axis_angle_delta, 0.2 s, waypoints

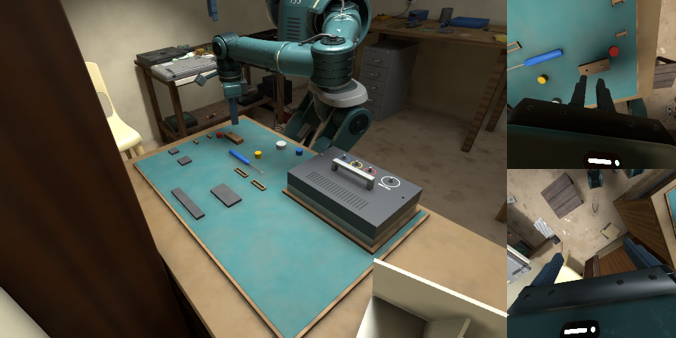R 357 -215 307, 0 0 -100, 0 100 0, 110. L 386 252 88, 0 0 -100, -9 -100 0, 19. Base. Camera 501 1058 477, -16 -80 -58, -97 24 -6

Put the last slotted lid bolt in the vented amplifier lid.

right position: 0.0 0.0 0.0
left position: 1.2 -1.9 -1.3; rotation: 0.00 0.00 1.00 13.0
base: 0.0 0.0 0.0
